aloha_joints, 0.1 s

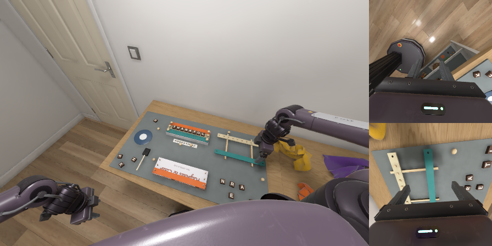R joints 80 88 -108 98 -62 -4 41, 349 -486 940, 0 0 -100, -85 53 0, 110. L joints 60 81 -98 120 -59 -22 39, 292 335 910, -1 1 -100, 99 10 -1, 47. Torso joints 871. Base. Head -14 50. Camera 128 -19 1578, 62 -16 -77, -25 -97 0
[1.048, 1.421, -1.714, 2.096, -1.023, -0.385, 0.679, 0.43, 1.397, 1.531, -1.893, 1.716, -1.081, -0.072, 0.720, 1.00, 0.871, 0.000, 0.000, 0.000, -0.250, 0.873]

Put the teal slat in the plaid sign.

[1.048, 1.421, -1.714, 2.096, -1.022, -0.384, 0.679, 0.43, 1.286, 1.433, -1.945, 1.631, -0.910, -0.079, 0.732, 0.66, 0.871, 0.000, 0.000, 0.000, -0.250, 0.873]
